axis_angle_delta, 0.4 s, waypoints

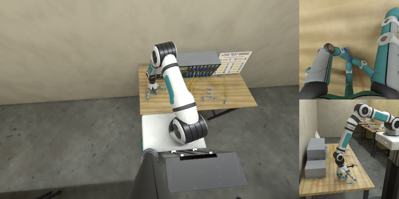R 507 90 4, -27 -15 -95, 84 45 -31, 14, tips 0 -14 133, 110 -36 131, 9 12 132, -9 12 132, -112 -37 130. Base. Camera 3 183 950, 41 -3 -91, -8 -100 0

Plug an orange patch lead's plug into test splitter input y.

position: -0.1 0.0 0.0; rotation: -0.53 0.84 -0.10 0.2; gripper: 0.7; thumb: 0.0 0.3 -0.3; index: -0.7 0.2 0.6; middle: -0.2 -0.2 -0.2; ring: 0.2 -0.2 -0.2; little: 0.9 0.3 0.8
